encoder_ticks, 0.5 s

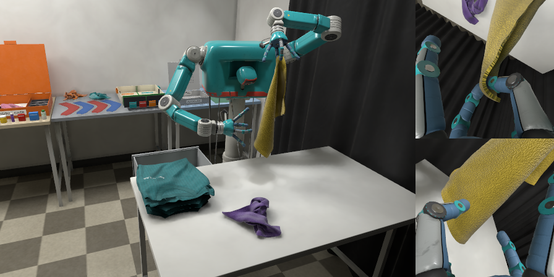R joints 25 32 -39 86 131 -53 -3, 421 -51 1091, 1 100 -3, 100 -1 0, 56, tips 0 -35 123, 96 0 109, 0 34 123, -93 0 111. L joints 111 47 -64 116 88 -99 87, 410 80 1418, 57 0 -82, -81 11 -57, 0, tips 0 7 119, 76 0 122, 0 -7 120, -83 0 119. Torso joints 656. Base. Camera 1773 -472 1615, -91 15 -39, 15 99 3
2331,2410,1605,3025,3534,1448,2015,56,0,-35,123,96,0,109,0,34,123,-93,0,111,3316,2582,1325,3366,3048,927,3034,0,0,7,119,76,0,122,0,-7,120,-83,0,119,656,0,0,2048

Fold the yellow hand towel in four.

2325,2421,1615,3025,3540,1434,2012,58,0,-36,123,96,0,109,0,35,123,-97,0,108,3316,2581,1326,3365,3048,927,3034,0,0,-8,109,76,0,122,0,18,100,-85,0,117,656,0,0,2048
